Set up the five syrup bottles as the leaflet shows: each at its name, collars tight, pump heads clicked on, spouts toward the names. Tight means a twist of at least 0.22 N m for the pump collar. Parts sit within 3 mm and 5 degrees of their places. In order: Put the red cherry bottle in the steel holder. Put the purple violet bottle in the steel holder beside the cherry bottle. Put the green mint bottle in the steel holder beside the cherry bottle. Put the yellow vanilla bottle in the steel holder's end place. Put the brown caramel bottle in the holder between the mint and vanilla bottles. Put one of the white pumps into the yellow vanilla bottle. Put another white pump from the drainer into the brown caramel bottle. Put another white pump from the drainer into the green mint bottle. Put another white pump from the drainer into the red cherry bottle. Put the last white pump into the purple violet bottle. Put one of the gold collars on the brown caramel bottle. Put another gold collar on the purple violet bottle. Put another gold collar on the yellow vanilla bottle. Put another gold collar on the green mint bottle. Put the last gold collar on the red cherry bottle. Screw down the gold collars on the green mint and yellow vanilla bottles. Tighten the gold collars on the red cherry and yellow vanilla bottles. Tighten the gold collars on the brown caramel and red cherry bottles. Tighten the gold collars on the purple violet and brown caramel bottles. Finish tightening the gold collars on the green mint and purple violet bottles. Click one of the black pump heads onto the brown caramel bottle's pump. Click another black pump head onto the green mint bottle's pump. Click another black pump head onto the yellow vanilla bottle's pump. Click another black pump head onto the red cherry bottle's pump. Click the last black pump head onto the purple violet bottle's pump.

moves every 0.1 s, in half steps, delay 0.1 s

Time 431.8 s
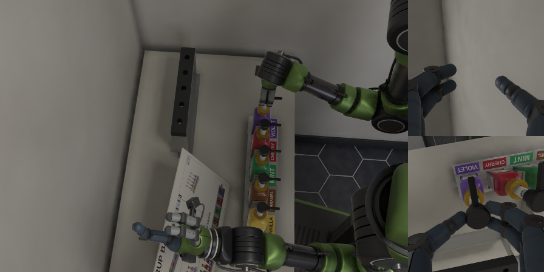C565 R543821432498599490485490402022t500481644i512520646m488520646e623783399 L475702301453412502412547503050t500534646i512467647m488467647e593783297

R502524498
R502524498
R502522498500500498500
hold
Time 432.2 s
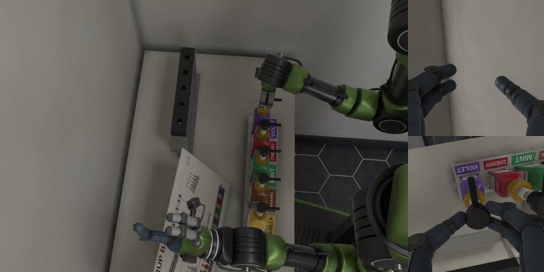C565 R543823432497600490485490402022t500481644i512520646m488519646e623783399 L475702301453412501412547503050t500534646i512467647m488467647e593783297

R502508500
R502502500t500524489i500481493m500480493
R502498500
R502494500
R502492498
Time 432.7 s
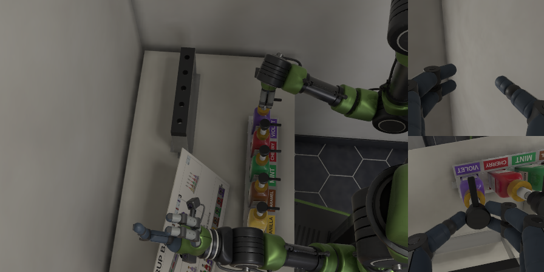C565 R543823432498600490485490402022t500481644i512520646m488520646e623783399 L475702301453412502412547503050t500534646i512467647m488467647e593783297

hold
R502494498
hold
hold
Rt500512496i500490497m500489497
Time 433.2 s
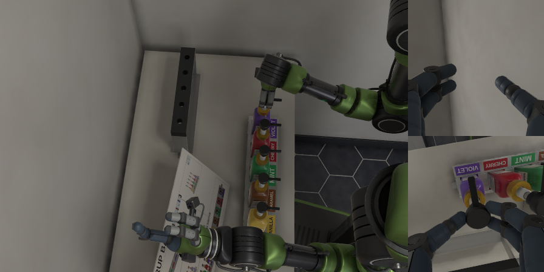C565 R543822432498600490485490402022t500481644i512520647m488520647e623783399 L475702302453412502412547503050t500534646i512467647m488467647e593783297

Rt500500499i500499500m500499500
Rt500499500i500501500m500501500
Rt500498500i500503500m500503500
Rt500498500i500504500m500504500
Rt500492500i500508499m500509499
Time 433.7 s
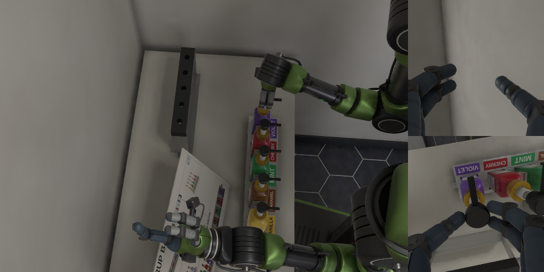C565 R543822432498600490485490402029t500477645i512523647m488523647e623783399 L475702301453412502412547503050t500534646i512467647m488467647e593783297

Rt500491501i500507500
Rm500505500
hold
hold
